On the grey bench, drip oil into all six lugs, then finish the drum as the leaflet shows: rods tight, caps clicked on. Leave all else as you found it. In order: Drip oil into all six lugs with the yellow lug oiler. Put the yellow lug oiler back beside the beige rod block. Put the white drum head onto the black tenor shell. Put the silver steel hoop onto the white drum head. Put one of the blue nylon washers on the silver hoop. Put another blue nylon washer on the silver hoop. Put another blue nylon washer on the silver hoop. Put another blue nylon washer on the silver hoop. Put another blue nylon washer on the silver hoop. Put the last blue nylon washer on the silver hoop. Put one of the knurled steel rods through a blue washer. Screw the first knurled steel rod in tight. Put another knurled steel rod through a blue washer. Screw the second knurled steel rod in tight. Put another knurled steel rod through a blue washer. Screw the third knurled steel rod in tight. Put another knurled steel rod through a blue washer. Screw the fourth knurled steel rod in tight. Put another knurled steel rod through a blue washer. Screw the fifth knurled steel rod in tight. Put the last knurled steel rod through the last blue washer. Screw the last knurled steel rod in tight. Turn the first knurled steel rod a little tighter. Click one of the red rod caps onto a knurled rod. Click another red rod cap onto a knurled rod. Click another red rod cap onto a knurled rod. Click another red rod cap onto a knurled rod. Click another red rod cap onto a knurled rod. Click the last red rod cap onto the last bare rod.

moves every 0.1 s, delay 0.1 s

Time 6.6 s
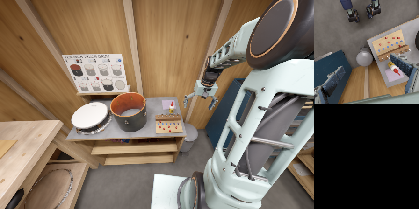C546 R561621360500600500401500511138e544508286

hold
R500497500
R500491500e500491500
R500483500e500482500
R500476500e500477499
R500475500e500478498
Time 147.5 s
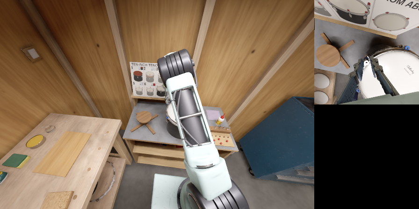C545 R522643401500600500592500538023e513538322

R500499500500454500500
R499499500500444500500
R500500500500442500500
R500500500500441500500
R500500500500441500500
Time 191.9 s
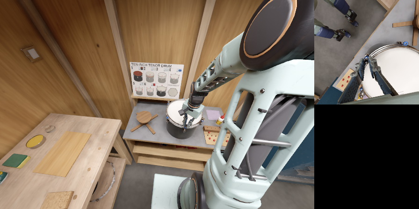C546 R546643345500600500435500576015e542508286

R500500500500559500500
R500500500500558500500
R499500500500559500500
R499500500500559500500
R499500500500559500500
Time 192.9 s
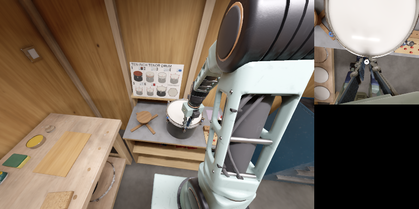C546 R546643345500600500598500522015e532508287

hold
R500500500500500500510
R500500500500500500508
hold
hold
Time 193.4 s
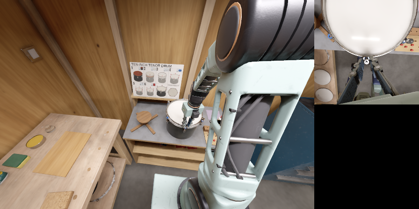C546 R546643345500600500598500521023e532508287

R500500500500496500500
R500500500500475500500
R500500500500453500500
R500500500500443500500
R500500500500442500500
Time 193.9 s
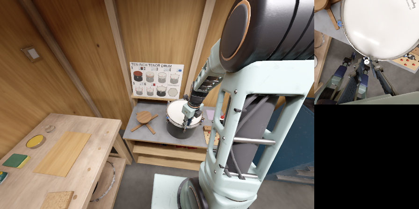C546 R546643345500600500578500562023e534508287

R500500500500441500500
R500500500500441500500
R500500500500441500500
R500500500500441500500
R500500500499442500500
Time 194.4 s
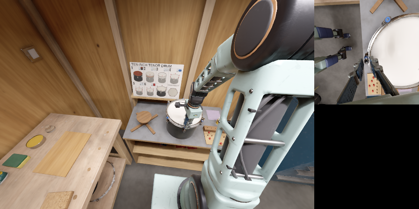C546 R546643345500600501480499598023e538508286

R500500500499441500500
R500500500500441500500
R500500500500441501500
R500500500500442500500
R500500500500441500500e513501499
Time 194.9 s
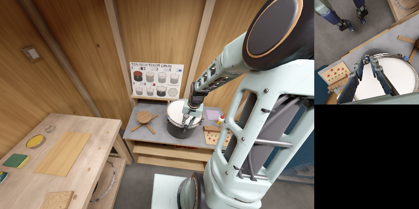C545 R546643345500600500404500526023e543508286

R499500500500441500500
R500500500500441500500
R500500500500441500500
R500500500499442500500
R500500500499441500500
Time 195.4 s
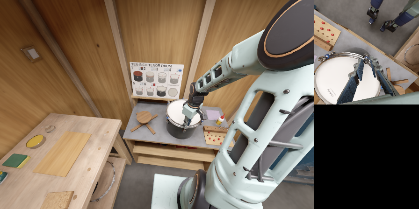C546 R546643345500600501425501434023e549508285

R500500500500441500500
R500500500500441500500
R500500500500441500500
R500500500500442501500
R500500500500441501500
